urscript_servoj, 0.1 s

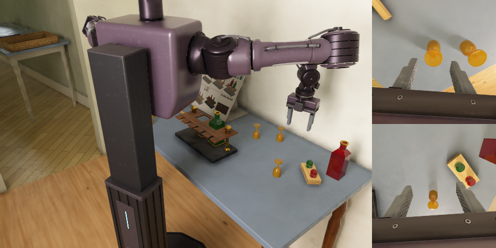R joints 110 70 -127 100 -71 4 -53, 440 -401 191, 0 0 -100, -16 -99 0, 71. L joints 90 58 -121 82 -59 4 -127, 480 399 102, -1 -1 -100, -88 -47 1, 53. Torso joints 818. Base. Camera -663 -571 780, 73 47 -49, 53 -85 -3
servoj([1.9118, 1.2215, -2.2114, 1.7383, -1.2346, 0.0615, -0.9237]) # right
rq_move(91) # right
servoj([1.5751, 1.0183, -2.1137, 1.4358, -1.0375, 0.0780, -2.2114]) # left
rq_move(132) # left
set_torso([0.818])
set_base([0.000, 0.000, 0.0000])

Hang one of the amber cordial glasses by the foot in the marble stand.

servoj([1.9287, 1.2941, -2.2046, 1.5949, -1.2786, 0.0904, -1.0607]) # right
servoj([1.5681, 1.0168, -2.1142, 1.4343, -1.0271, 0.0720, -2.2108]) # left
set_base([0.000, 0.000, -0.0002])
